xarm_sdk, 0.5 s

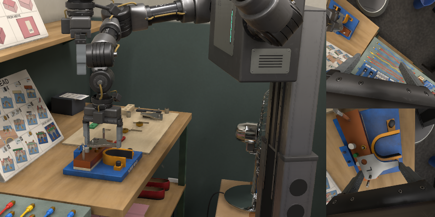R 505 -34 103, -1 0 -100, -92 40 1, 97. L 572 274 421, 0 0 -100, 0 100 0, 110. Base. Camera 580 1498 665, -17 -95 -28, -99 16 3
right.set_servo_cartesian([505.3, -34.4, 103.1, 179.6, 0.1, -113.5])
right.set_gripper_position(753)
left.set_servo_cartesian([572.2, 273.5, 420.9, -179.9, -0.1, 180.0])
left.set_gripper_position(850)
base.move(0.0, 0.0, 0.0)

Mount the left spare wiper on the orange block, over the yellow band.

right.set_servo_cartesian([505.9, -34.2, 90.9, 179.9, 0.3, -113.5])
right.set_gripper_position(676)
left.set_servo_cartesian([571.6, 272.3, 421.5, -180.0, -0.1, 180.0])
